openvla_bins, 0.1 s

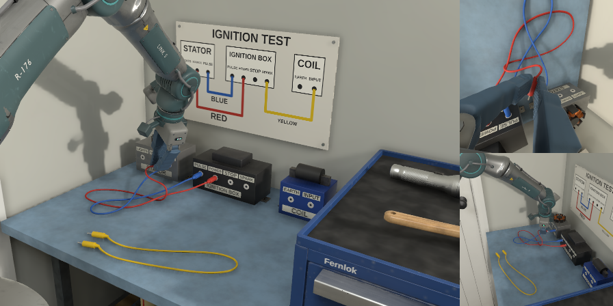R -180 26 1200, -27 77 58, -50 -63 60, 9. Base. Camera 1351, 3 -93 -36

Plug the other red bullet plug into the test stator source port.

114 128 142 133 106 122 20 128 128 128
